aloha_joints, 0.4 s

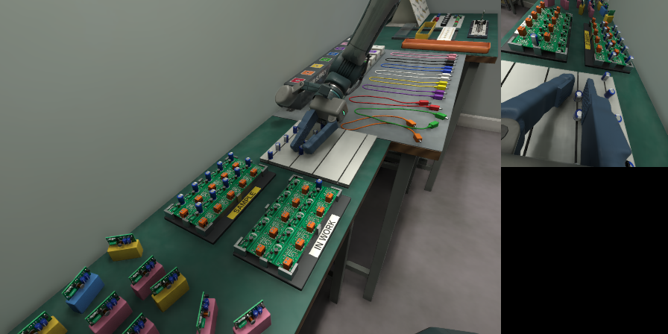R joints 20 78 74 61 69 28, 622 2 32, 5 85 -52, 100 -5 1, 18. Torso joints 316. Base. Camera 285 518 424, 57 -57 -59, -75 -65 -9
[0.345, 1.370, 1.292, 1.060, 1.208, 0.480, 0.20, 0.316, 0.000, 0.000, 0.000]

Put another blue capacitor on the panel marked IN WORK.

[0.344, 1.374, 1.282, 1.052, 1.215, 0.485, 0.00, 0.316, 0.000, 0.000, 0.000]
